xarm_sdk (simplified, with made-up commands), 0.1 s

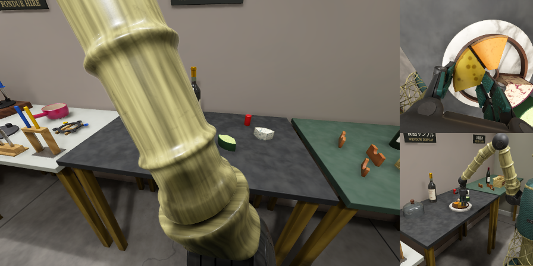R 346 -616 70, -1 0 -100, -49 -87 0, 56. Base. Head -70 32. Camera 80 -85 493, 29 -80 -53, -94 -34 0
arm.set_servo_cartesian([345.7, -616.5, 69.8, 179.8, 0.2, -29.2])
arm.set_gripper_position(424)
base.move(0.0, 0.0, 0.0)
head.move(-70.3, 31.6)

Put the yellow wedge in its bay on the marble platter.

arm.set_servo_cartesian([345.5, -616.0, 69.4, 179.9, 0.3, -29.2])
arm.set_gripper_position(524)
